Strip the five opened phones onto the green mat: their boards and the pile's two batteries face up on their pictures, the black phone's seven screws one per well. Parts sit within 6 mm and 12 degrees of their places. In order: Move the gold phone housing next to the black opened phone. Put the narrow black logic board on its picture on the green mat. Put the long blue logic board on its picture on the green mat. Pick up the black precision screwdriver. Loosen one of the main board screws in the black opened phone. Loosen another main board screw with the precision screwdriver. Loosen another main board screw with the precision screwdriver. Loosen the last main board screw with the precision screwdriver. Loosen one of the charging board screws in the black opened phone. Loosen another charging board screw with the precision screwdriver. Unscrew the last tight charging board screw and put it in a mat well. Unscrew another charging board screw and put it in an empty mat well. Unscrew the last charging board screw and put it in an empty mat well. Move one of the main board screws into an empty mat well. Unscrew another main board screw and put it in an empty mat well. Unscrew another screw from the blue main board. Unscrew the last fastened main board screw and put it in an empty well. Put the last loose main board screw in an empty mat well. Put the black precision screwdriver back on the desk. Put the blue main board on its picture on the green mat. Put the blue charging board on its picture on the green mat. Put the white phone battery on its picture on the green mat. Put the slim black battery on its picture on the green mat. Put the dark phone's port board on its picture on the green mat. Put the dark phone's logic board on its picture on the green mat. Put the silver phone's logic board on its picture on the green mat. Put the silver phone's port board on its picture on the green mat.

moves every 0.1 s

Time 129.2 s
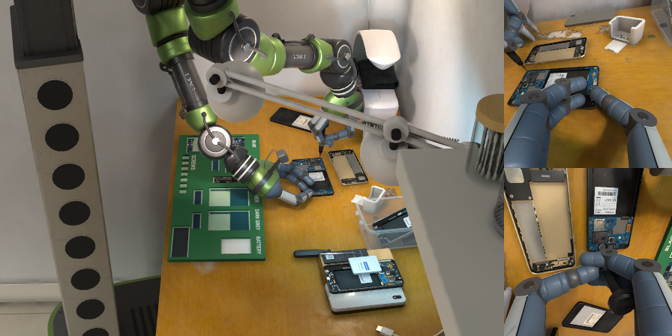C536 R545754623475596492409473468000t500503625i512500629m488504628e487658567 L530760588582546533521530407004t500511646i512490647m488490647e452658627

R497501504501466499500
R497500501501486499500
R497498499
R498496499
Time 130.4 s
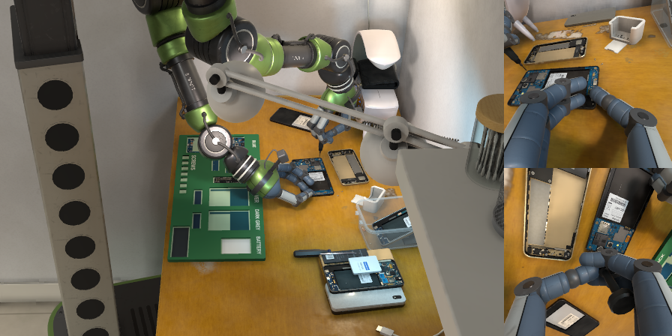C536 R544752624478597488417475450000t500503625i512500629m488504628e486658566 L531760588582546533521530407004t500511646i512490647m488490647e452658627

hold
hold
hold
hold
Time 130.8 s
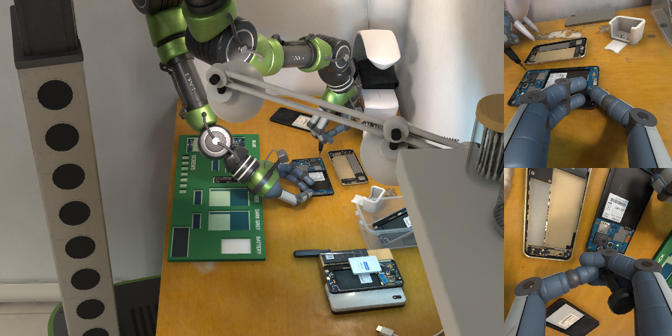C536 R544752624478597488417475450000t500503625i512500629m488504628e486658566 L531760588582546533521530407004t500511646i512490647m488490647e452658627

R498494499500501500500
R497489498500506500500 Lm500501500
R496489497500524499500 Lt500502500
R496493497500543499500
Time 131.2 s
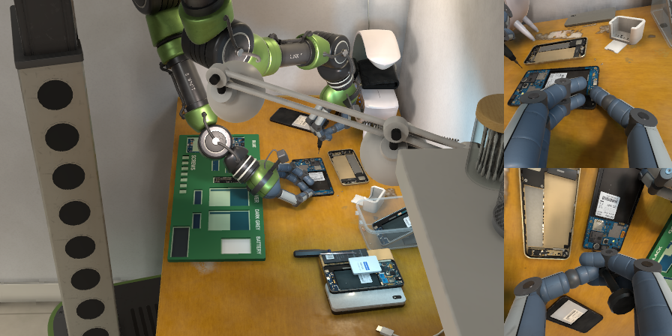C536 R543750623476597492411475463000t500503625i512500629m488504628e484659564 L531760588582546533521530407005t500511645i512490647m488490647e452658627

R497497497500558499500
R498498498500563499500
R498499498499565498500
R498499499499565498500 Lt500501501
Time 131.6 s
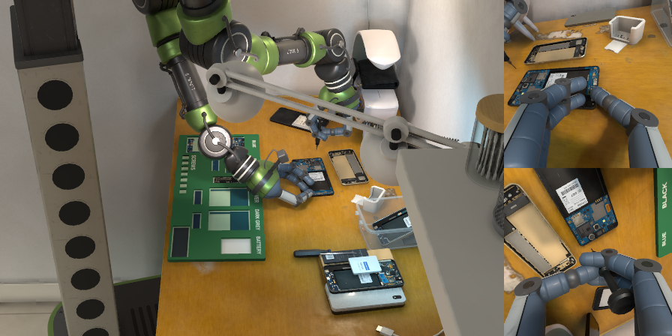C536 R542749623478597509408476532000t500503625i512500629m488504628e483659564 L531760588582546533521530407005t500512645i512490647m488490647e452658627

R497499498499565498500
R497498498499565499500 Lt500500501
R497498498499565499500
R497498499498565500500
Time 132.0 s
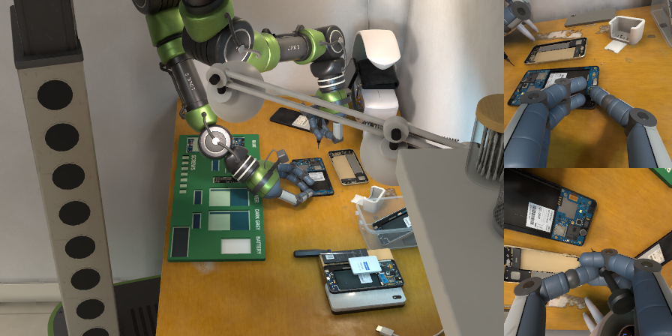C536 R542749622491597521456477587000t500503625i512500629m488504628e485658566 L530760588582546533521530407004t500511646i512490647m488490647e452658627

R496499498498565500500 Lt500501500
R495499498498565500500
R495499498498565500500
R496498498499564501500
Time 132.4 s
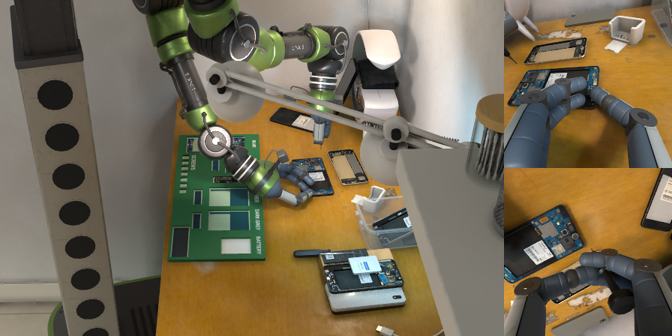C536 R541749622507598520529479594000t500503625i512500629m488504628e487657569 L531760588582546533521530407004t500511645i512490647m488490647e452658627

R496498498499564501500
R496499499499565501500
R496499499499565501500
R496499499499565501500
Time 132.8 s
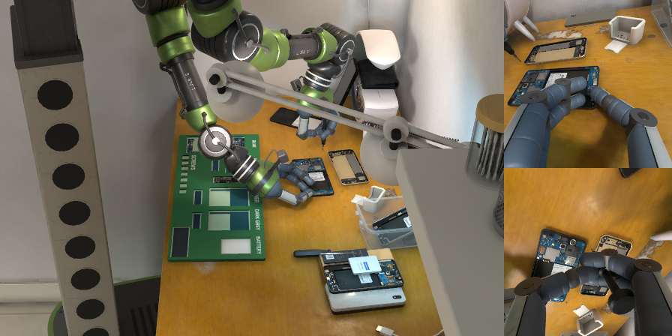C536 R540748621518598509585480548000t500503625i512500629m488504628e489657569 L531760588582546533521530407004t500511645i512490647m488490647e452658627

R496498498500565502500
R496498499500565502500
R496499498501565501500 Lm500501499
R497499498501564501500
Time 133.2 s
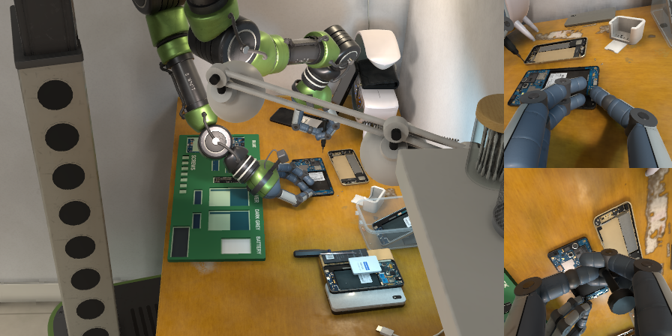C536 R539748621517598495595482476000t500503625i512500629m488504628e487658566 L531760588582546533521530407004t500511645i512490647m488490646e452658627

R497499498501564501500
R497499499501565501500
R497499499501565501500 Lm500501500
R497499499501565500500
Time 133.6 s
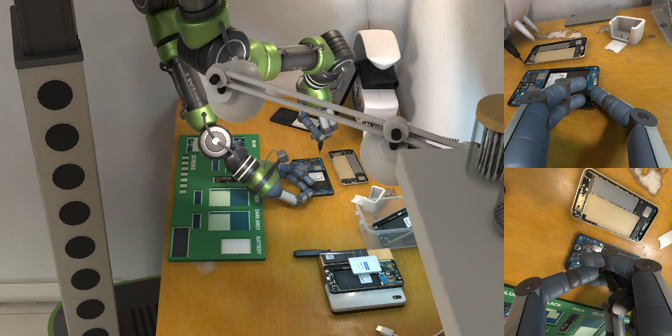C536 R538748620508599485552483416000t500503625i512500629m488504628e483660561 L531760588582546533521530407004t500511645i512490647m488490646e452658627

R497499499502564500500
R497499499502564499500
R497500499502565499500
R498501499502562499500
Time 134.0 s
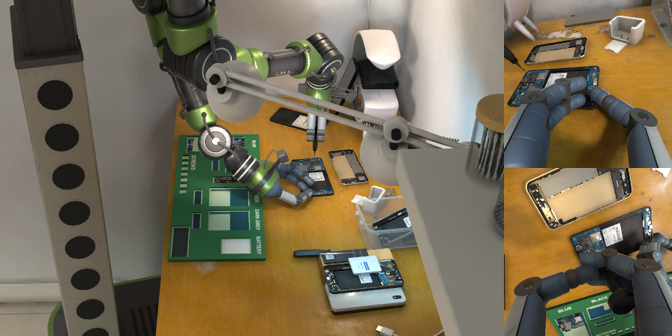C536 R537748619496599485480484403000t500503625i512500629m488504628e477662556 L531760588582546533521530407004t500511645i512490647m488490646e452658627

R497505500502546499500
R496510499501527499500
R497511499501512500500
R498510499500504500500
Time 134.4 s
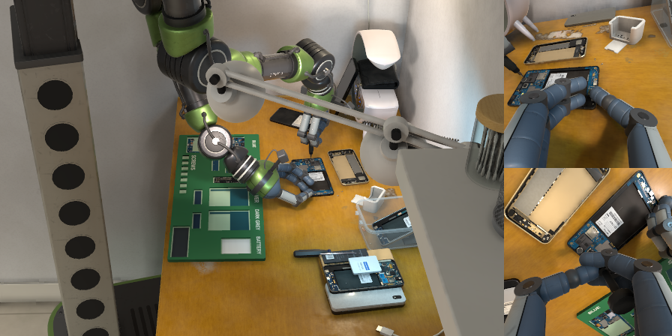C536 R537751619492599488450486415000t500503625i512500629m488504628e474662554 L530760588582546533521530407004t500511645i512490647m488490646e452658627

R499506500
hold
hold
hold
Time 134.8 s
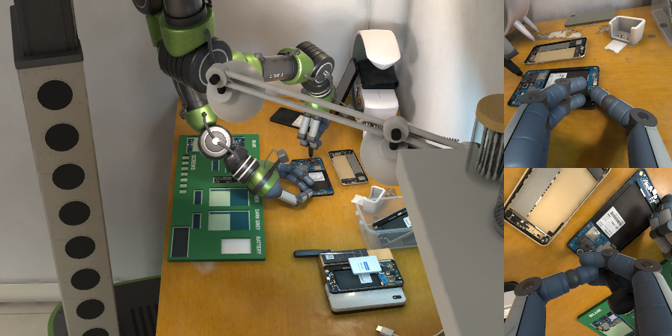C536 R537752619492599488449486415000t500503625i512500629m488504628e475662555 L531760588582546533521530407004t500511645i512490647m488490646e452658627

hold
hold
Lm500500501
hold
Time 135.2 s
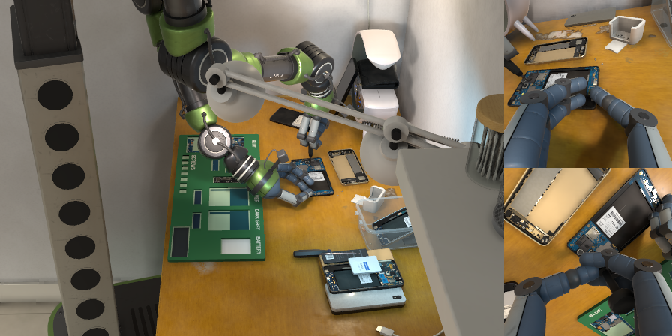C536 R537752619492599488450486415000t500503625i512500629m488504628e475662555 L531760588582546533521530407004t500511645i512490647m488490647e452658627

hold
R498499499
R498500498 Lm500501500
hold
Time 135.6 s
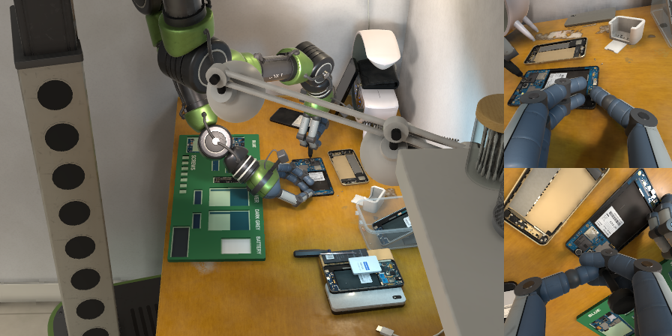C536 R536752619492599488450486415000t500503625i512500629m488504628e475662554 L530760588582546533521530407005t500511645i512490647m488490647e452658627

R499501499 Lm500501499
hold
hold
hold
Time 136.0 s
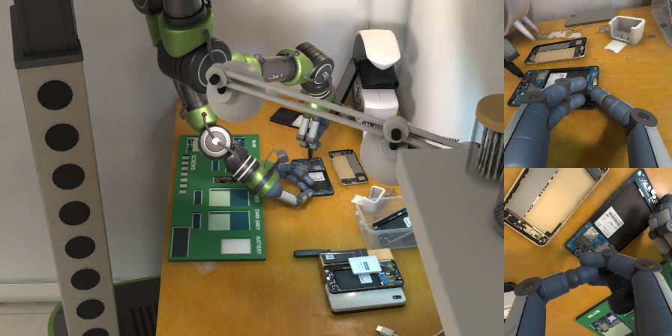C536 R536753619492599488450486415000t500503625i512500629m488504628e474662554 L531760588582546533521530407005t500511645i512490647m488490647e452658627

hold
Lt500500501
hold
hold
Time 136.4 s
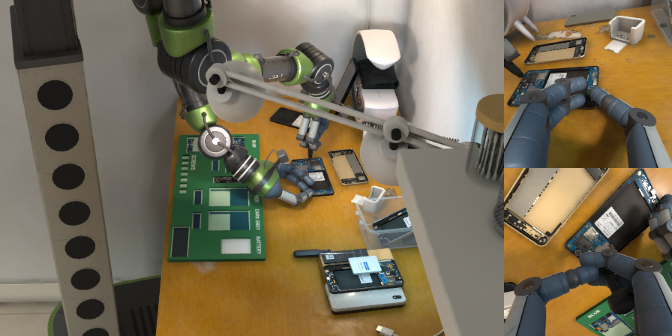C536 R536753619492599488450486415000t500503625i512500629m488504628e474662554 L531760588582546533521530407004t500510646i512490647m488490647e452658627

Lt500501500
hold
hold
Lm500501500
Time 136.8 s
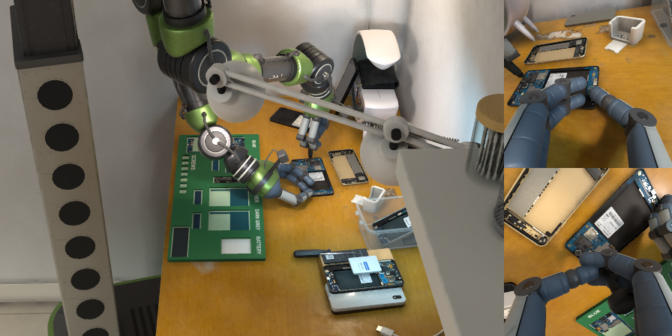C536 R536753619492599488450486415000t500503625i512500629m488504628e474662554 L531760588582546533521530407004t500511646i512490647m488490646e452658627

hold
R499500500
R499501499
R499502500
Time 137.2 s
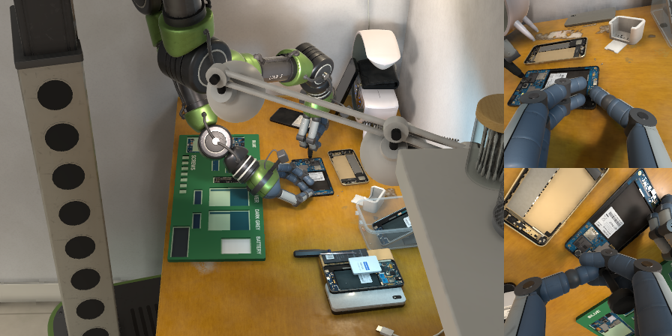C536 R536753618492599488450486415000t500503625i512500629m488504628e474662554 L531760588582546533521530407004t500511646i512490647m488490647e452658627

R499503500
hold
hold
Lt500501500
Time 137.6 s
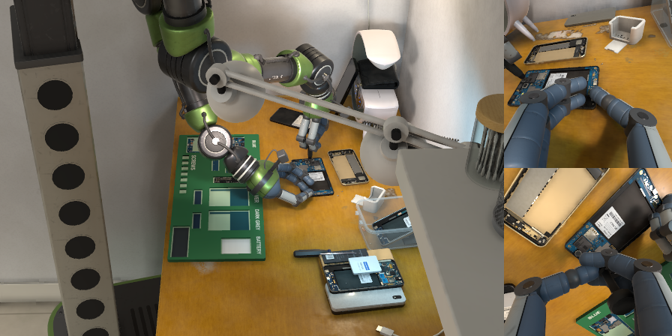C536 R536753619492599488450486415000t500503625i512500629m488504628e475662555 L530760588582546533521530407004t500511646i512490647m488490647e452658627

hold
hold
Lt500501500
hold
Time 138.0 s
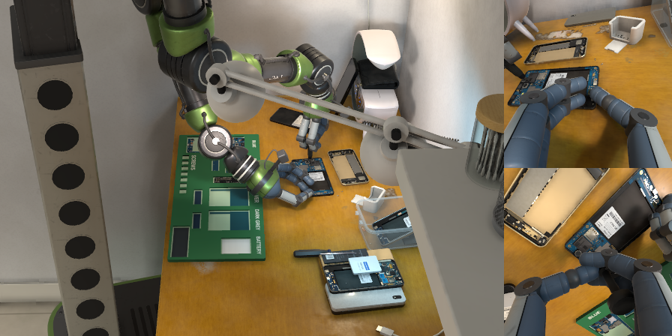C536 R536753619492599488450486415000t500503625i512500629m488504628e475662555 L530760588582546533521530407004t500511645i512490647m488490647e452658627

hold
hold
hold
R499501500500497500500
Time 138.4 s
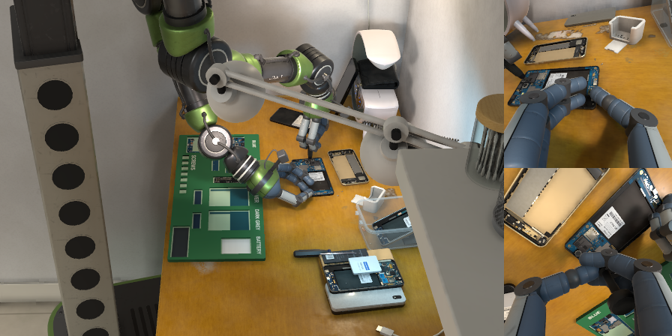C536 R536753619492599488450486415000t500503625i512500629m488504628e475662555 L531760588582546533521530407004t500511645i512490647m488490647e452658627

R497501501500481500500
R495501502500461500500
R493501502500444500500
R491501501500433500500
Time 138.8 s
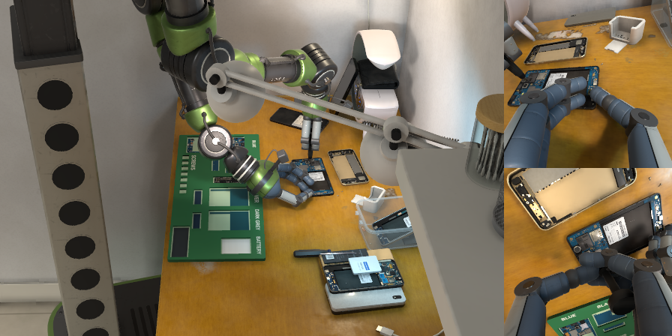C536 R535753619498599485491485402000t500503625i512500629m488504628e476662555 L531760588582546533521530407004t500511645i512490647m488490647e452658627

R491500499501427501500
R490500498501424501500 Lt500501501
R491500497501423501500
R492500495500423501500
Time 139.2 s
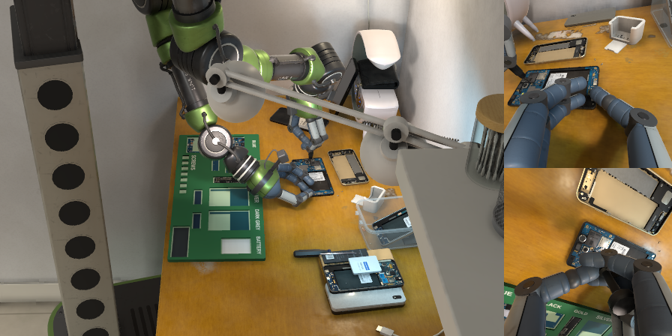C536 R533753618511599489570485430000t500503625i512500629m488504628e480661558 L531760588582546533521530407004t500511646i512490647m488490647e452658627

R494500493500423501500 Lm500501499
R495500491500423501500
R497500491499423502500
R499500491499423501500
